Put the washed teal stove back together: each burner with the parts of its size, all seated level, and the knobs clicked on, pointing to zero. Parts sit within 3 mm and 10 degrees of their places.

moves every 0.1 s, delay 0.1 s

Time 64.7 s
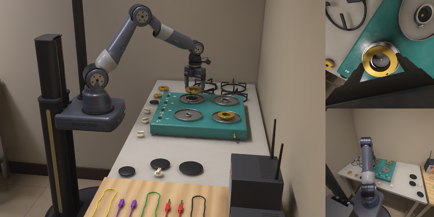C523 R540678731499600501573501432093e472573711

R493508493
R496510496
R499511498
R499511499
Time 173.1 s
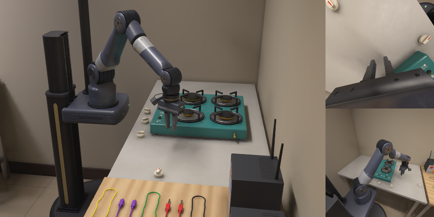C523 R507681618500600501422499563024e460574673

R488511452499493500500
R488511451499492500500
R488510452499492500500
R488511453499493500500
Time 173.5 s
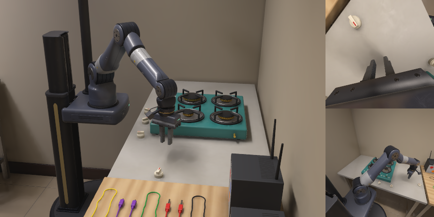C523 R502686597500600501416499554024e460584659

R488511453500493500500
R488511453500493500500
R488510456499494500500
R490508465499495500500
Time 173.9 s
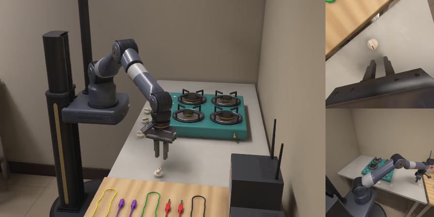C523 R497691576500600501410499544024e459600646

R494505476499496500500
R497502488
hold
hold
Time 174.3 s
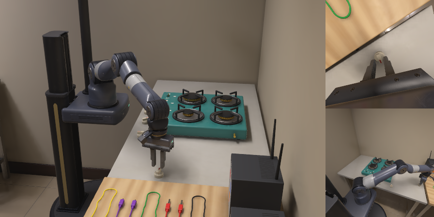C523 R494694567500600501408499540024e459612640

hold
hold
hold
R500500501500497500500
R500501501500495500500
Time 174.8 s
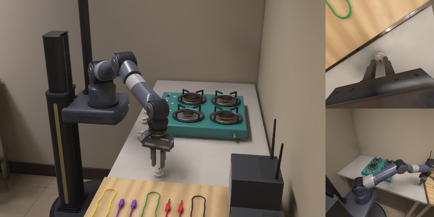C523 R494693567500600500408499540024e459612640

R501502501500495500500
R501503501500495500500
R500504501
R499505501500498500500
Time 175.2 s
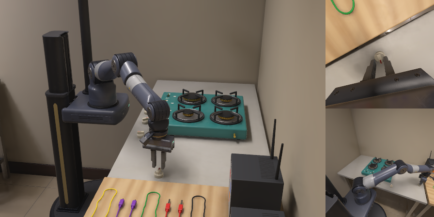C523 R495695567500600501406499533024e459613640

R499508501
R500510501
R500508501
R500504501
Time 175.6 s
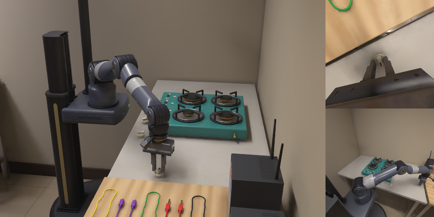C523 R495699567499600501405499532024e459614639

R499501501
hold
hold
R500499501500500500475
hold
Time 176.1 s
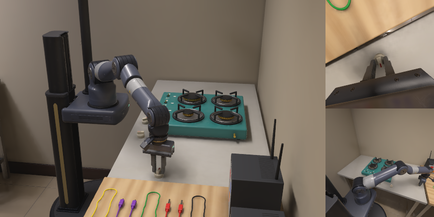C523 R495700567499600501405499532024e459615639

hold
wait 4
R499499501
hold
hold
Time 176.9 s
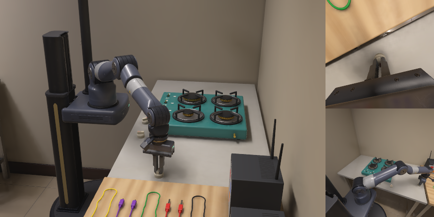C523 R495700567499600501405499532010e459615639

hold
R499489505500502500500
R499480511500504500500
R499478526499509499500
R499482541500516500500
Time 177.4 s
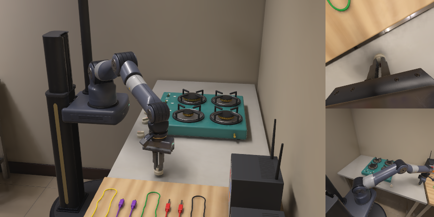C523 R495696569499600501406499534010e459610641

R499484549500519500500
R499488549500519500500
R498489551500519500500
R498490550501518500500
